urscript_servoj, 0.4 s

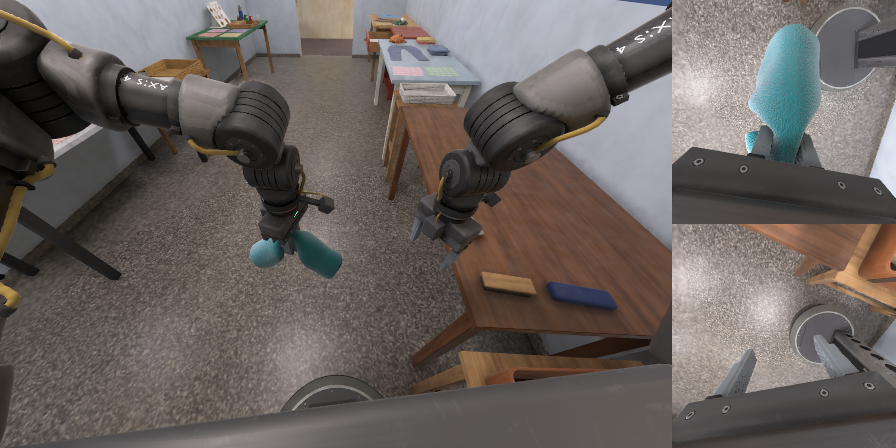R joints 138 25 -146 136 -40 12 69, 396 -246 313, -1 1 -100, -90 -43 0, 81. L joints 113 9 -106 113 -70 16 78, 443 62 311, 0 0 -100, -91 42 0, 25. Torso joints 696. Base. Head -6 49. Camera 130 -8 729, 65 -7 -75, -10 -100 0
servoj([2.4085, 0.4320, -2.5472, 2.3655, -0.6951, 0.2062, 1.2033]) # right
rq_move(68) # right
servoj([1.9741, 0.1608, -1.8504, 1.9727, -1.2179, 0.2865, 1.3698]) # left
rq_move(198) # left
set_torso([0.696])
set_base([0.000, 0.000, 0.0000])
set_head([-0.0995, 0.8512])

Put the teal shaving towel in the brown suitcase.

servoj([2.4093, 0.4356, -2.5490, 2.3656, -0.6960, 0.2066, 1.1994]) # right
servoj([1.9743, 0.1593, -1.8505, 1.9689, -1.2187, 0.2881, 1.3706]) # left
rq_move(202) # left
set_base([0.000, 0.000, -0.0768])
